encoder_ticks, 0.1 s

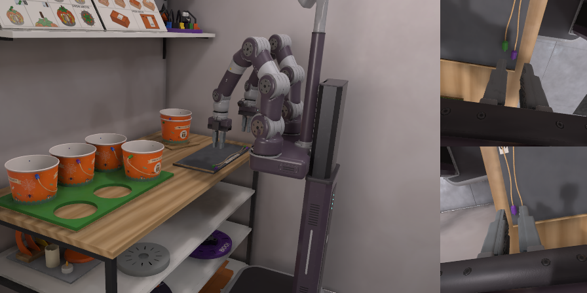R joints 27 5 17 129 16 34 51, 297 -271 116, 0 18 -98, 100 -4 -1, 18. L joints -26 -5 33 118 -1 34 114, 306 74 118, 1 1 -100, -100 5 -1, 22. Torso joints 682. Base. Camera -344 1665 628, 36 -89 -29, -92 -39 6
2358,2104,2246,3518,2234,2437,2631,18,1757,1992,2427,3390,2036,2431,3343,22,682,0,0,2048

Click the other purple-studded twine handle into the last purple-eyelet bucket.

2366,2145,2296,3513,2277,2356,2573,18,1757,1992,2427,3390,2036,2431,3343,22,682,0,0,2048
